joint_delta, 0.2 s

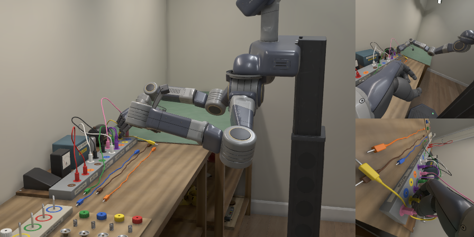R joints 37 60 -48 45 84 -69 -115, 678 -273 51, 58 1 -82, 0 100 1, 0, tips 13 44 121, 15 64 126, 7 45 63, -10 42 57, -22 41 52. L joints 89 72 -80 96 143 -94 -20, 304 243 242, -56 -60 -56, -63 75 -17, 14, tips 15 -26 124, 15 -67 125, 7 -44 74, -10 -40 66, -21 -39 59. Torso joints 589. Base. Camera -114 1883 681, 24 -94 -24, -97 -24 0

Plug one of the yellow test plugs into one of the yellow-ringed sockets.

R497496500500497504500506t502484503i500501499m500499507r500498505l501499505 L499501501501501501502499t500499500i500500500m500500499r500500499l501500499 B500500500
